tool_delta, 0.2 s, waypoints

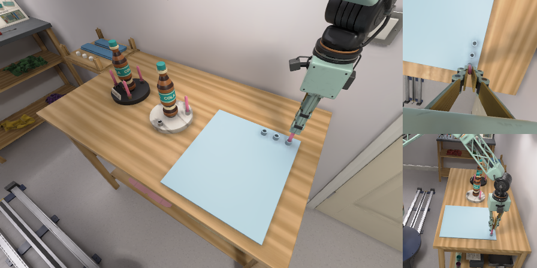R 293 465 419, 0 100 0, 47 0 88, 11. Camera 567, -2 76 64, 100 3 0

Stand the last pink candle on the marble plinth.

R507496468500500498490
